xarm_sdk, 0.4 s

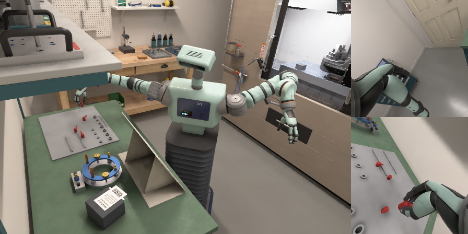R 63 -752 137, -1 -1 -100, 91 -41 0, 12, tips 13 27 104, 20 52 105, 5 52 105. L 328 448 305, 0 0 -100, -91 -42 0, 81, tips 13 10 103, 18 -89 104, 3 -90 105. Base. Camera 1303 157 882, -85 -18 -50, -24 97 5
right.set_servo_cartesian([62.9, -751.6, 136.8, -179.9, 0.8, 65.5])
right.set_gripper_position(128)
right.move_thumb(12.8, 27.1, 104.4)
right.move_index(19.9, 51.8, 105.0)
right.move_middle(5.1, 51.8, 105.1)
left.set_servo_cartesian([328.1, 447.8, 304.6, -179.9, 0.2, -65.1])
left.set_gripper_position(850)
left.move_thumb(12.7, 10.3, 103.3)
left.move_index(17.8, -89.0, 104.3)
left.move_middle(3.4, -89.5, 105.2)
base.move(0.0, 0.0, 0.0)

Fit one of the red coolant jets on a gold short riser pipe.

right.set_servo_cartesian([134.5, -677.6, 136.2, -180.0, 0.0, 82.9])
right.set_gripper_position(0)
right.move_thumb(13.7, 39.0, 100.9)
right.move_index(18.9, 46.0, 103.0)
right.move_middle(4.5, 45.5, 102.6)
left.set_servo_cartesian([328.1, 447.7, 304.6, -179.9, 0.1, -65.1])
